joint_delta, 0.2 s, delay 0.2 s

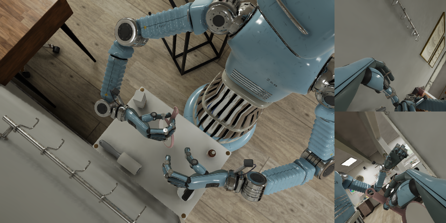R joints 37 57 -61 68 -12 92 133, 349 -156 985, -88 46 -15, 42 88 24, 14, tips 16 73 127, 25 102 128, 6 103 128, -11 103 122, -28 99 106. L joints 19 32 -20 117 86 -40 27, 441 -50 1086, -38 -86 -33, -87 46 -19, 51, tips 16 -55 128, 25 -123 127, 6 -123 127, -11 -124 122, -27 -127 106. Torso joints 448. Camera 518 -40 1994, -18 -14 -97, -61 80 0

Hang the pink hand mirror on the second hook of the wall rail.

R495585543626617416606486t501506498i500496500m500497498r500500500l500500500 L480466488436553507380499t500501500i500500500m500500500r500500500l500500500
